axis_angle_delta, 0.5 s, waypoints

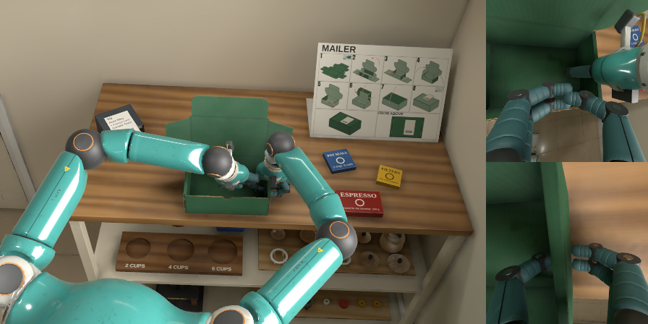R 651 -201 17, 12 11 -99, 22 -97 -8, 11, tips 0 -14 129, 12 14 129, -12 14 130. L 590 -137 108, 51 -16 -85, 11 -96 25, 0, tips 0 3 126, 12 -1 129, -12 -1 129. Base. Camera -344 -314 1234, 66 12 -74, 23 -97 4

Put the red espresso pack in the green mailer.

right position: 0.1 0.0 0.0; rotation: 0.25 -0.19 0.95 0.6; gripper: 2.0; thumb: 0.0 -0.5 0.0; index: 0.0 0.5 0.1; middle: 0.0 0.4 0.0
left position: 0.0 0.0 0.0; rotation: 0.68 0.72 -0.17 0.1; thumb: 0.0 -0.1 -0.1; index: 0.0 0.1 -0.1; middle: 0.0 0.1 -0.1
base: 0.0 0.0 0.0
